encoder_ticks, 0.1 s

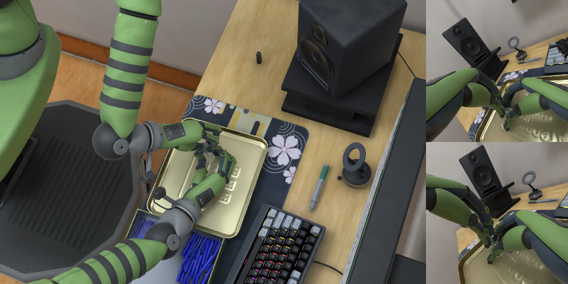R joints 25 76 39 93 46 22 -74, 595 104 23, -42 77 -48, 83 54 14, 25, tips 15 22 147, 23 62 144, 6 64 144. L joints 6 60 41 116 69 -98 -40, 595 104 65, 18 23 -96, -70 -66 -28, 9, tips 15 -31 146, 23 -53 143, 6 -57 144. Torso joints 413. Camera 939 -325 1309, -24 33 -91, 92 38 -11
2331,2915,2488,3111,2567,2295,1203,25,15,22,147,23,62,144,6,64,144,2118,2736,2511,3365,2833,935,1596,9,15,-31,146,23,-53,143,6,-57,144,413

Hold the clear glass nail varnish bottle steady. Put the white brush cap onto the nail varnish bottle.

2329,2914,2487,3111,2568,2296,1205,11,17,35,147,22,54,141,6,58,142,2159,2686,2496,3454,2709,1048,1522,0,17,-48,145,21,-43,139,6,-49,140,413
